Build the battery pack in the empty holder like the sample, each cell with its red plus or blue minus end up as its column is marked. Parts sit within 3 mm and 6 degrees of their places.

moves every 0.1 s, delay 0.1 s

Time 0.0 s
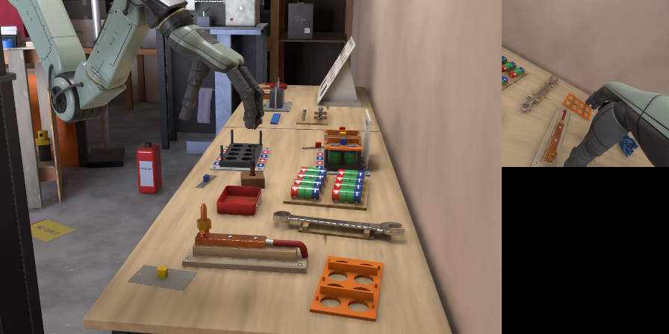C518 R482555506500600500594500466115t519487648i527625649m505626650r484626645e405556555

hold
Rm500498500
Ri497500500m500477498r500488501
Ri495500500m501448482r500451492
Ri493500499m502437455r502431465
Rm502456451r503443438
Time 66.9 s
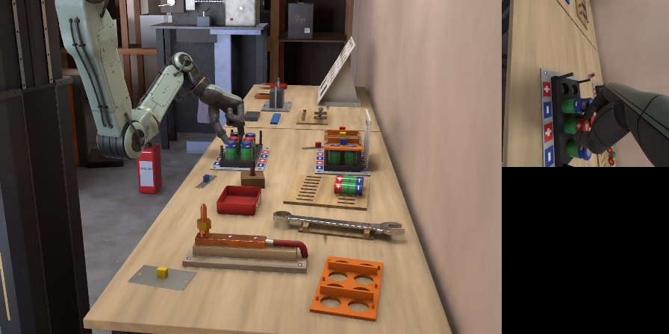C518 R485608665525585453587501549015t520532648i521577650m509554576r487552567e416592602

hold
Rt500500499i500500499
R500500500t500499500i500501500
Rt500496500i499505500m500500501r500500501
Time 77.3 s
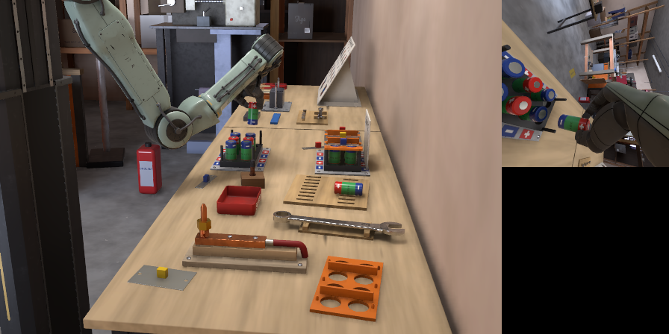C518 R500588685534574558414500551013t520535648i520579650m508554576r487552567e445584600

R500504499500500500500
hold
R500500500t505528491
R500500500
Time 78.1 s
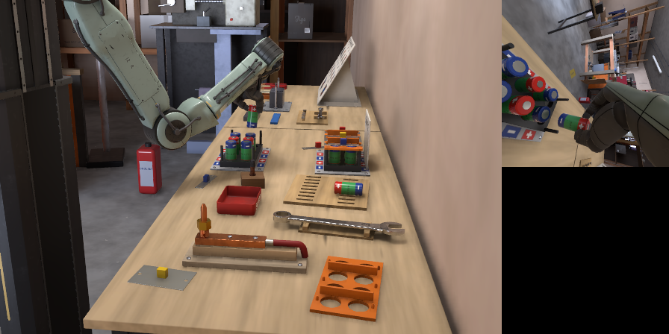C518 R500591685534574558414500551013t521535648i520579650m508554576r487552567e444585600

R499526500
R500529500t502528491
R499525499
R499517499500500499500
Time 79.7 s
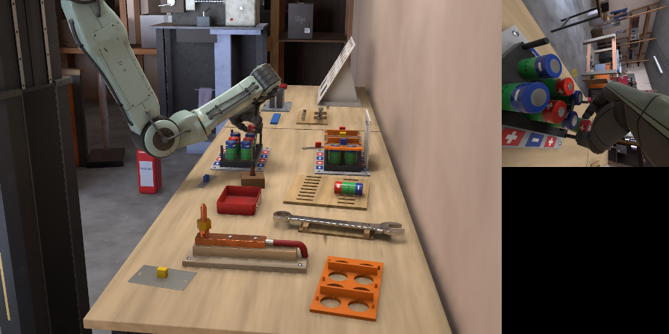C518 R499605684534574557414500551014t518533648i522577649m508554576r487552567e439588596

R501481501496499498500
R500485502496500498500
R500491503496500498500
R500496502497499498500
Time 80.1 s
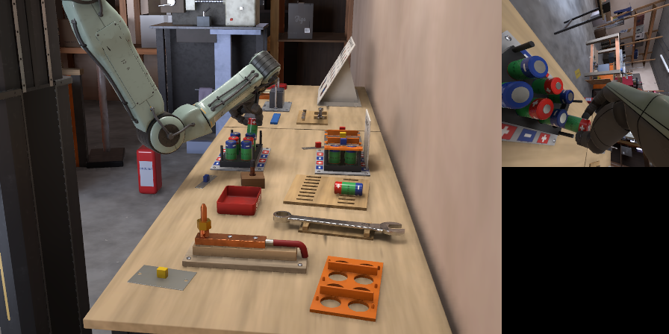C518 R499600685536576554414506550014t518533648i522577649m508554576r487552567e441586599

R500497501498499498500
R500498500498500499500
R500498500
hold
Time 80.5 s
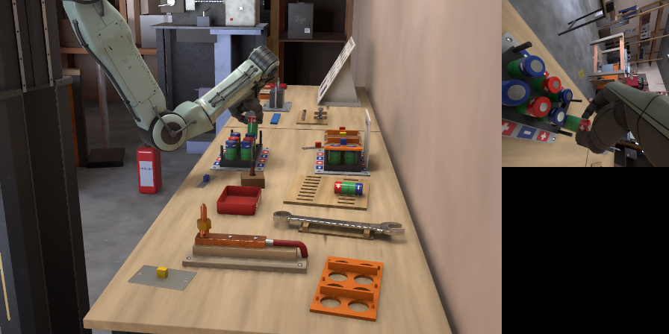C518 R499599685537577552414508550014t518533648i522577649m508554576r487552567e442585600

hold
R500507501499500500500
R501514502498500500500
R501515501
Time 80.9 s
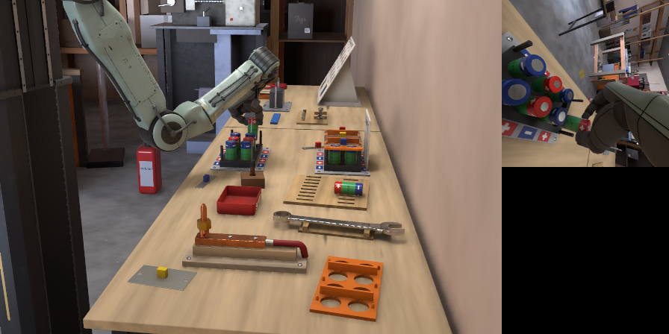C518 R500602685537578550413509549014t518533648i522577649m508554576r487552567e442586600

R500513500499501500500
R499512499
R499510499500500500500
R498510497
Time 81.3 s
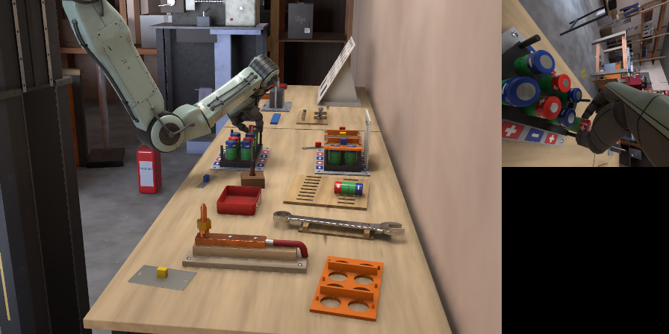C518 R499607686537578550414509550013t516534648i522578649m508554576r487552567e441586600

R498512494
R499511494
hold
hold
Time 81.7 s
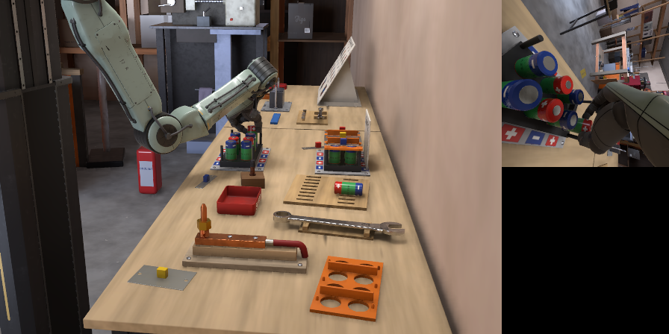C518 R499608685537578551414509550012t513535647i521578649m508554576r487552567e440587599

R500502496
R500494496
R501489497t508527492
R501484499500500501500
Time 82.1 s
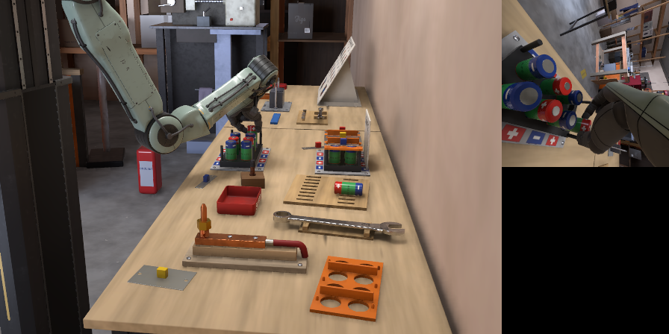C518 R499604684537579550414509550013t516534648i522578649m508554576r487552567e440587599

R500486501501500501500
R501490501501500501500
R502494501501500502500
R502496501
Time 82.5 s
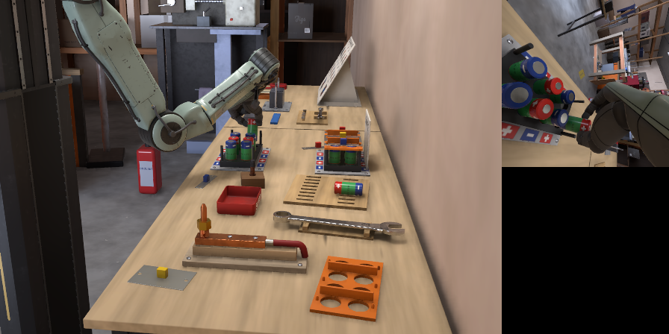C518 R499601685535579551414506550013t516534648i522578649m508554576r487552567e443585600

R501497500t504528491i503474491
hold
hold
hold
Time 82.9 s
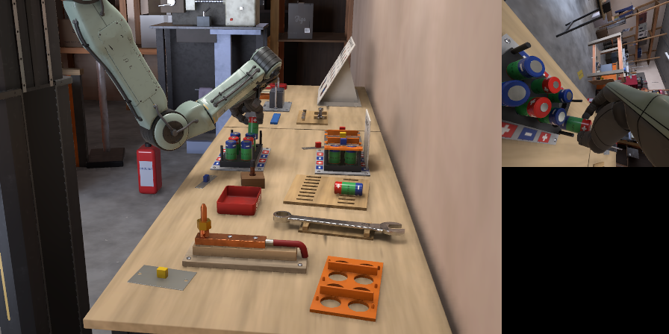C518 R500600685535579551414506550012t515535648i521578649m508554576r487552567e443585601

hold
R500504499505500501500
R499509498509501501500
R499513497508501501500
R499514498505500500500
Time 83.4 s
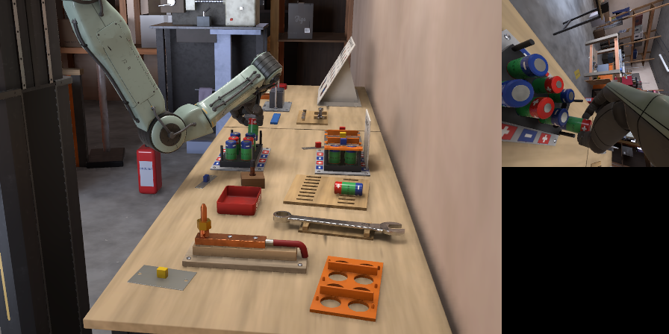C518 R499603685534574558414500551012t514535648i521578649m508554576r487552567e440587597

R500514499
R500513500
R499511498
R497509495
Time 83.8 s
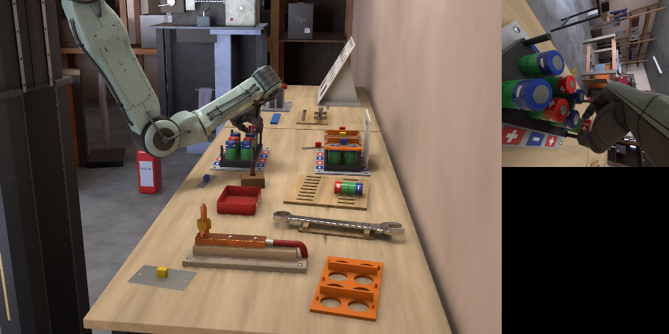C518 R499609684534573559414499551012t514535648i521578649m508554576r487552567e438588595

hold
hold
hold
R500500500t504520494i503479493
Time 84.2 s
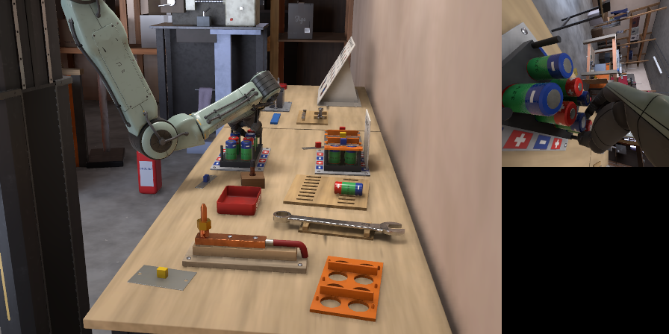C518 R499610683534573559414500551012t514535648i521578650m508554576r487552567e437589594

Rt501507498i501493498
Rt500499500i500501500
hold
hold
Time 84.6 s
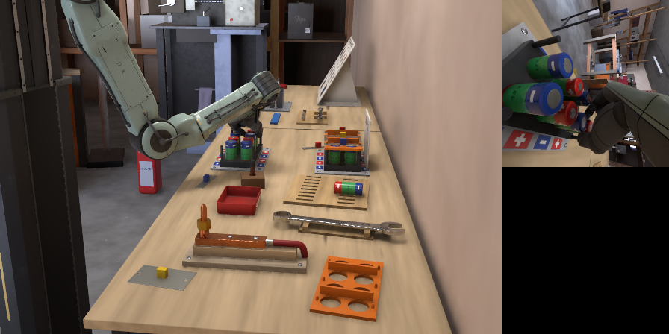C518 R499610683534573559414500551016t514533648i520581650m508554576r487552567e437589594

Rt501500500i500501500
Rt501498500i500502500
Rt502493500i499506500m500499504r500498503
Rt503493500m500499508r500497507
Rt504496500i500503500m500498509r500497508
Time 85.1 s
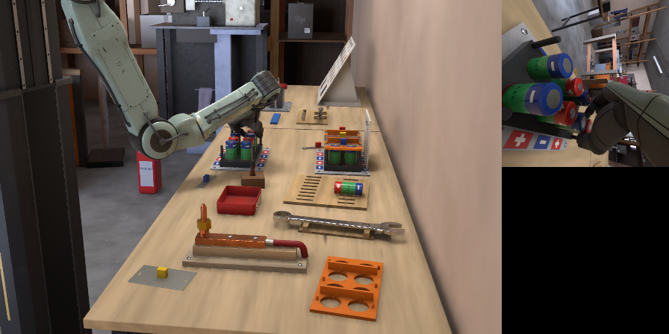C518 R499610683534573559414500551022t515528648i520585650m508553579r487551569e437589594

R499499499t503499501i500499500m500500507r500499507
R498492497t502501501i500499500m500499504r500500505
R498484494500501501500m500500503
R499475488498507503500r500500502
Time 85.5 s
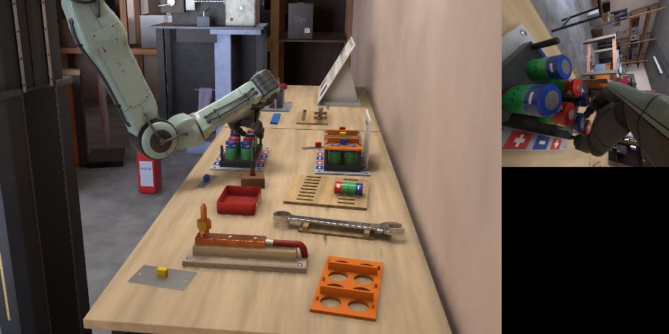C518 R498608683534573559414499551023t519526649i520586650m508552587r487549578e437589594

R502469483497514506500m500501502
R507472479496523510500
R513480476494532513500
R517487476493536515500
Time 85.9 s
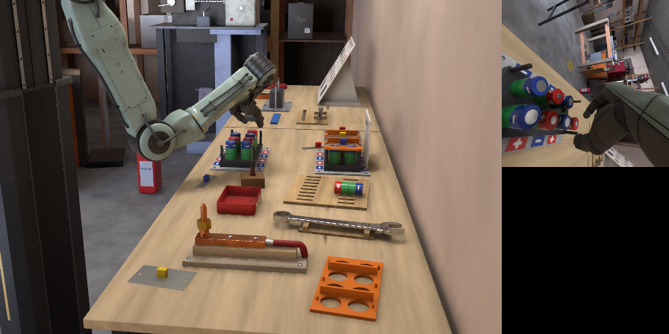C518 R500597674540580545432493573023t519527649i520586650m508552589r487549579e435590592

R519492477493537515500
R521496477493538515500
R522499477493539516500
R523500477493539516500
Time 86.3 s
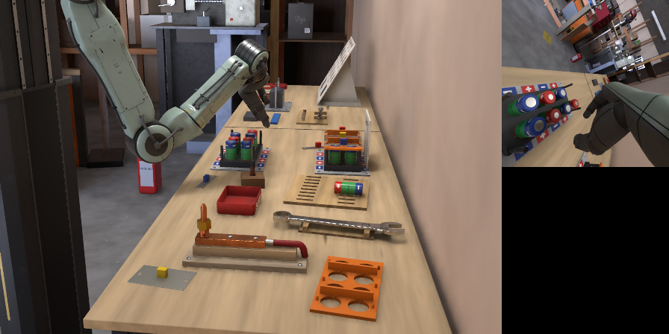C518 R510594660533594510492493599023t519527649i520586650m508552590r487549579e436590592

R524502477493540516500
R525503476494541515500
R525504474495541513500
R525504471498542512500
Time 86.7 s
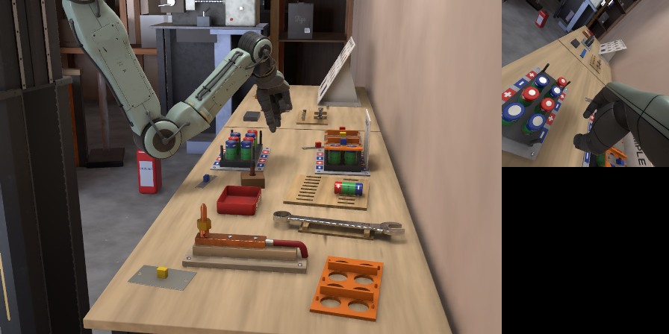C518 R519595648509599489551505586023t519527649i520586650m508552590r487549579e442587594

R525505470500544510500
R524506468502545507500
R523506466504545503500
R521506465505544500500
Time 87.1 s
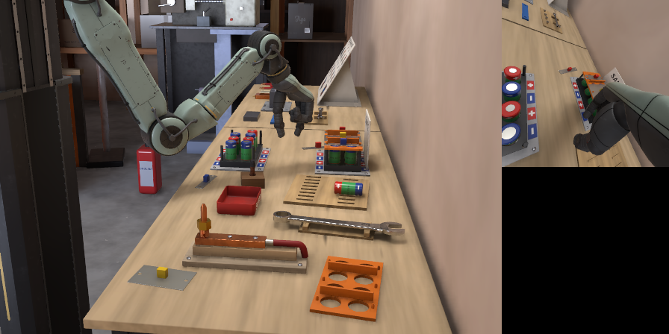C518 R529598634490599495593511535023t519527649i520586650m508552590r487549579e444586593

R519506465507544497500
R517507466508543493500
R515507468507541490500
R512508470507538487500
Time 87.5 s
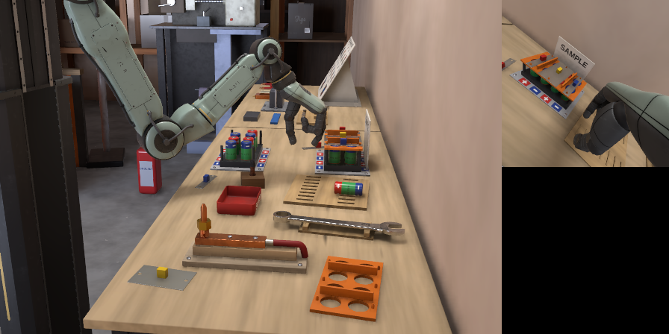C518 R536600622498600510598504480023t519527649i520586650m508552590r487549579e439589590

R511508472507536485500
R509507474506533485500
R508507477505530485500
R508508478505528485500
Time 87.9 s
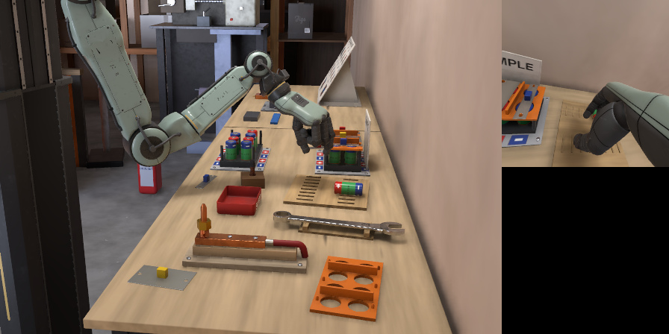C518 R542602610526596514573490432023t519527649i520586650m508552590r487549579e431592587

R508508480505528485500
R507509480505528486500
R508509480506528486500
R509509480506529485500
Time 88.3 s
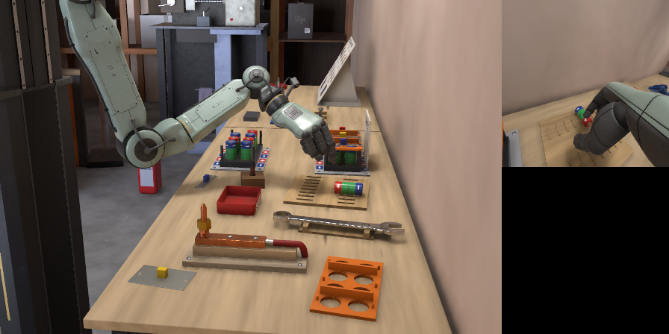C518 R546605598553584503530485406023t519527649i520586650m508552590r487549579e430592588

R509509480506529485500
R508509482505527486500
R507509484504524488500
R506507489504518491500
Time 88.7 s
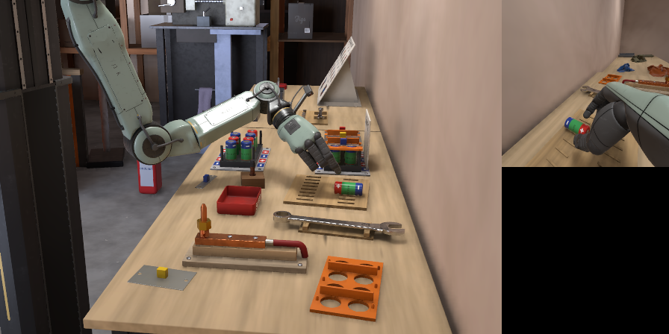C518 R550609589568572484487490401023t519527649i520586650m508552590r487549579e437590591

R504506493503511495500
R501506496501505498500
R500504498
R500502500
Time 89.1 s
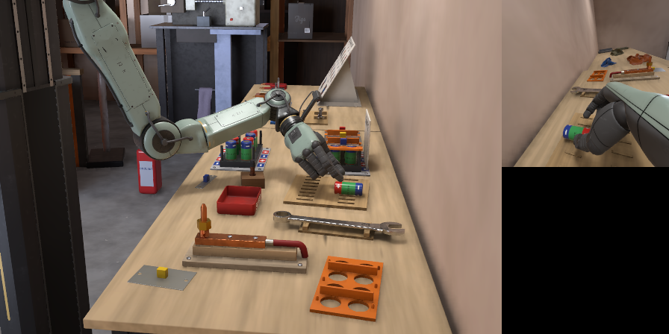C518 R552611587570568478477493403023t519527649i520586650m508552590r487549579e440588592

hold
hold
hold
R500509500
R501517501499500499500
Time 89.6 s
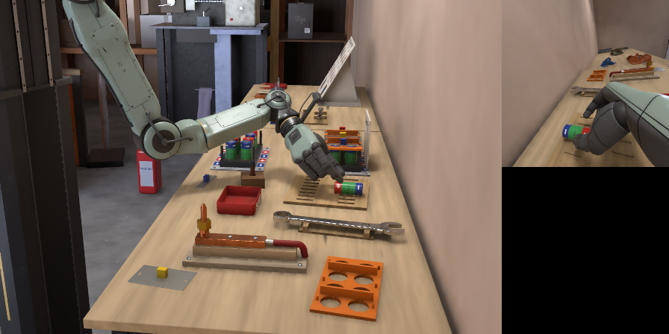C518 R552612587570569479477493403023t519527649i520586650m508552590r487549579e440588592

R501518501
R501514501500500500500
R500507500
hold
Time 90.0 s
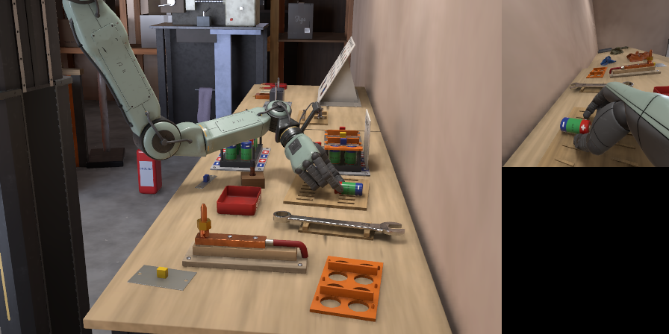C518 R552619588570568478476493403023t519527649i520586650m508552590r487549579e439588592

hold
hold
Rt500504500i500497500
Rt500506500i500496500
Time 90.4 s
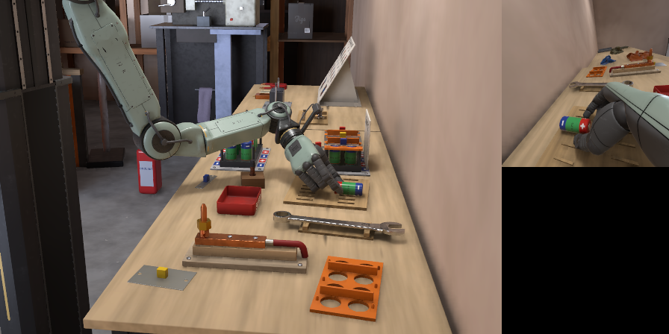C518 R552619588570568478476493403020t519529649i520584650m508552590r487549579e439588592

Ri500496500
Rt500505500i500496500
Rt500505500i500496500
Rt500500499i500495500
Rt501510497i501491498m500500499r500500499
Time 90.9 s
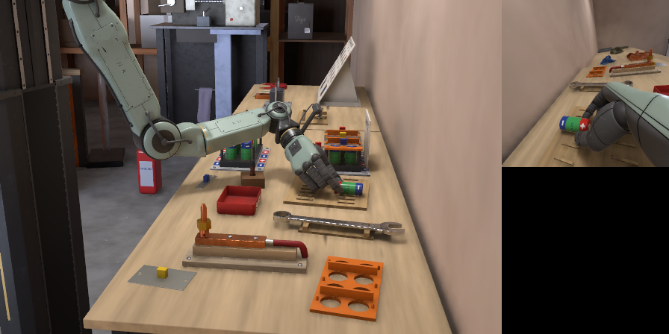C518 R552619588570568478476493403015t519533649i520581650m508552590r487549579e439588592

Rt502521494i503481494m500499496r500500496
Rt503530490i505473490
Rm500500496r500500496
Rt503529490i504473490m500500496r500500497
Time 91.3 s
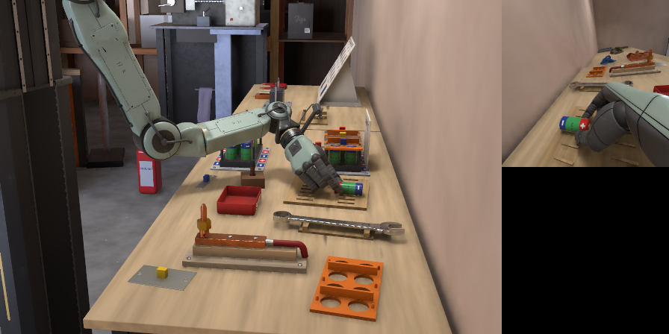C518 R552619588570568478476493403011t520535648i521579650m508552586r487549576e439588592

Rt502526492i503476492m500500496r500500497
Rt501518495i502483495m500500496r500501497
Rt501513497i502488497m500500496r500501497
Rm500500496r500501497
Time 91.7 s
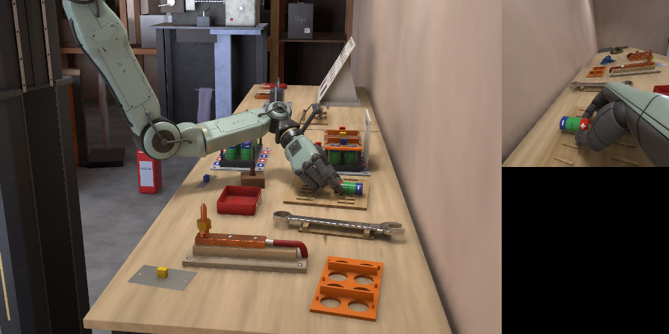C518 R552619588570568478476493403012t519534649i520579650m509552580r487550571e439588592

Rm500500497r500501497
R499496501499499500500m500501498
R497490503498498501500r500501498
R491483510495495503500m500502499
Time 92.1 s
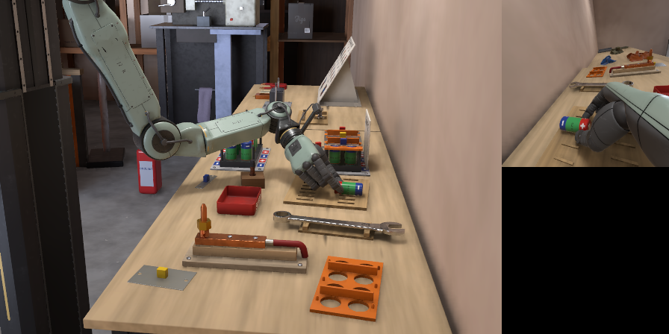C518 R552618588570568478477492403013t519534649i520579650m509553577r487551568e439589592

R482477520490489507500
R473473530486483510500t502515496i502486496
R467472537482480512500t503518495i503484495
R464474540480478513500t503521494i503481494
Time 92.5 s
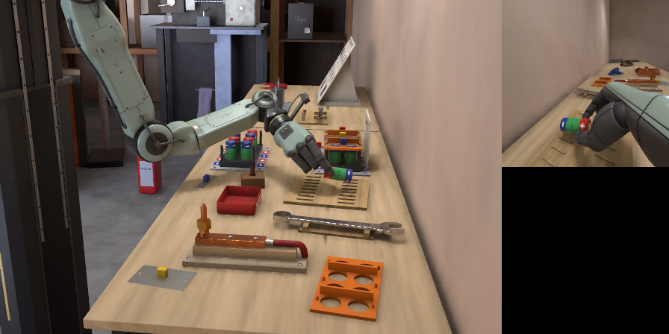C518 R543607598565573480499474403013t519534649i520579650m509554576r487551567e430591593

R464476541479477514500t503524493i503478493
R464477542479476514500t504527491i504476492
R464478544479476514500t504529490i504473491
R465480545479476514500
